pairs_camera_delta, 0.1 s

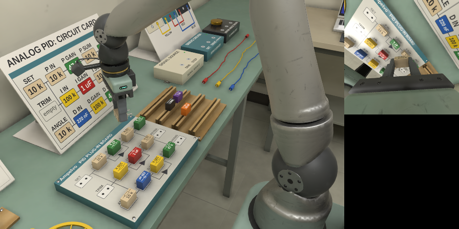R -137 -5 842, 0 82 58, -43 -52 74, 36. Camera 587, 0 -82 -58

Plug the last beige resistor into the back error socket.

position x=-29 y=+37 z=-40 rotation rx=+0.0 ry=-11.0 rz=-7.8 grip=-35
